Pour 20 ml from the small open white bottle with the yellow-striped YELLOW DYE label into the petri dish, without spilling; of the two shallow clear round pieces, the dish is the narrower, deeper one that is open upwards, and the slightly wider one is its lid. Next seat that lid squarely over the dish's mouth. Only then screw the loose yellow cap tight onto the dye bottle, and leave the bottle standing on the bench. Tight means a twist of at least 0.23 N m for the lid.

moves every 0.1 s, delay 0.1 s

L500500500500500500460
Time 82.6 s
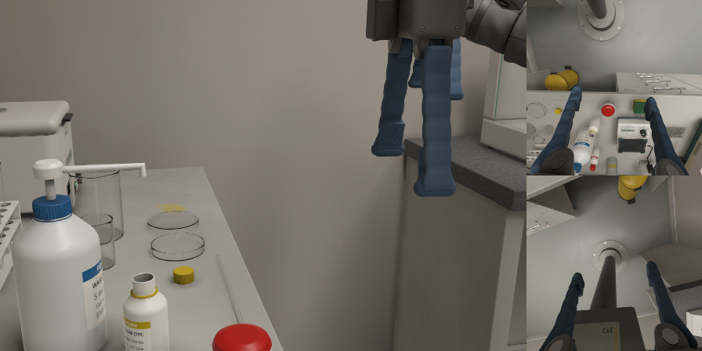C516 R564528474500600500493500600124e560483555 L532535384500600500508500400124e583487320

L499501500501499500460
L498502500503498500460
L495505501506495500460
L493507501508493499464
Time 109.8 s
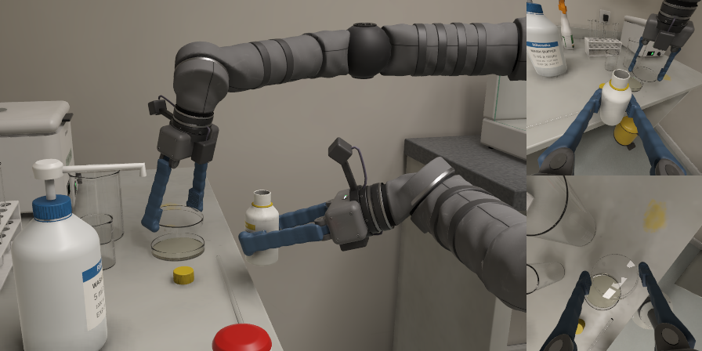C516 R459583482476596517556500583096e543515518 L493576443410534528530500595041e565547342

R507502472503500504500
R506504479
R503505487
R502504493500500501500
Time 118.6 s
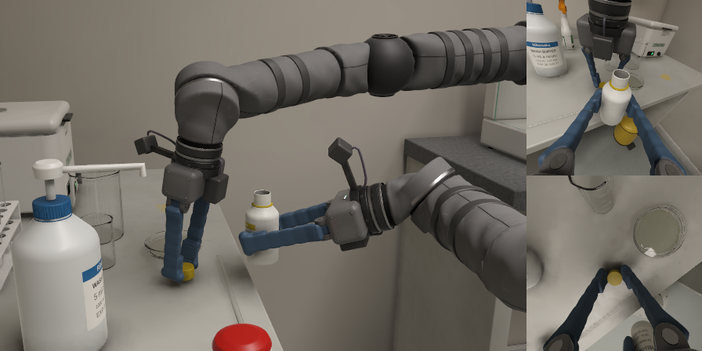C516 R467588443481598507536500593028e546518488 L493576443410534528530500595041e565547342

R516456503500492499500
R521449504500489499500
R524447505500487499500
R527447504500487499500
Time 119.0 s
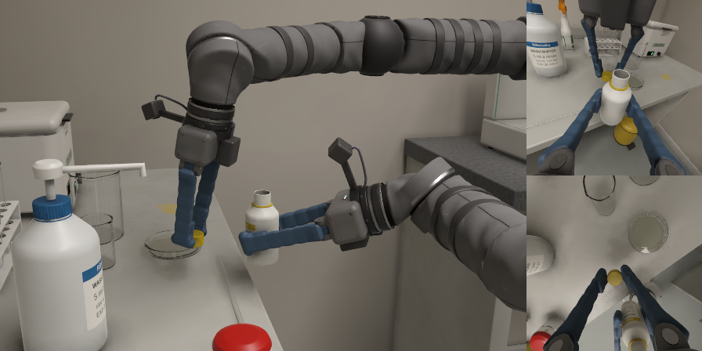C516 R471574444481598505528500596028e544510499 L493576443410534528530500595041e565547342

R530449503500487499500
R535457499500487499500
R538467495501487499500e504479523
R538481491501488499500e502489517
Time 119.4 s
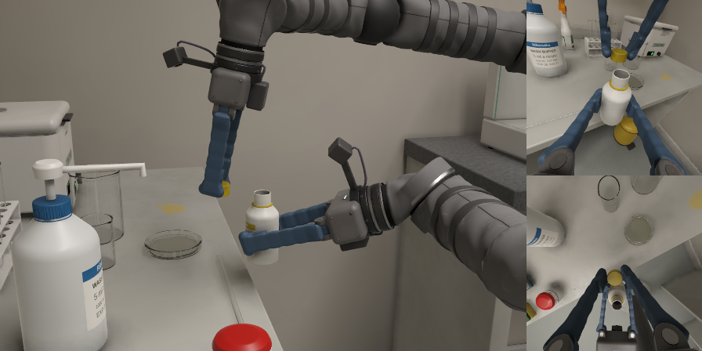C516 R481556445480598502512500599028e544498511 L493576443410534528530500595041e565547342

R534493490500491499500
R526503491500494499500
R517508494500496499500
R508510496
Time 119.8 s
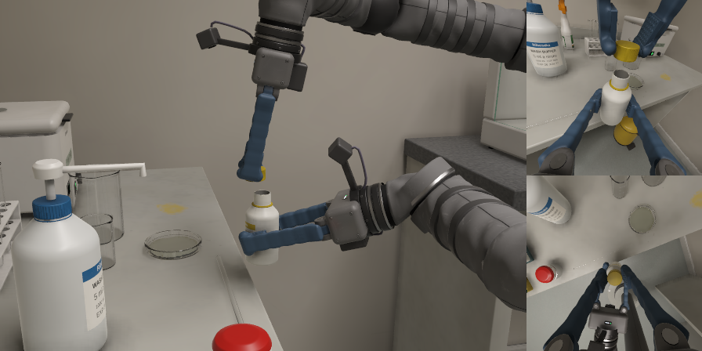C516 R494552442480598500500500600028e545496516 L493576443410534528530500595041e565547342

R503509498
hold
hold
hold
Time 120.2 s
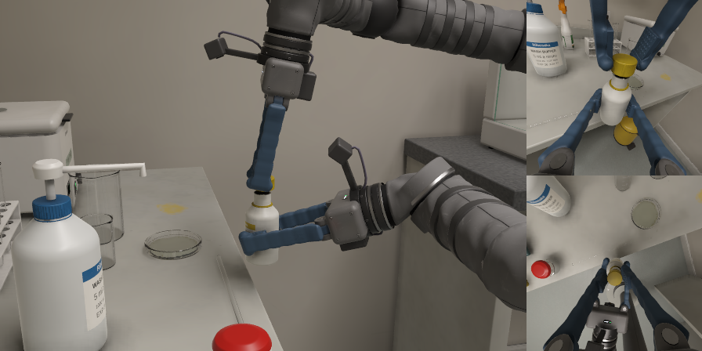C516 R496555441481598500498500600028e545497516 L493576443410534528530500595041e565547342

hold
hold
hold
hold
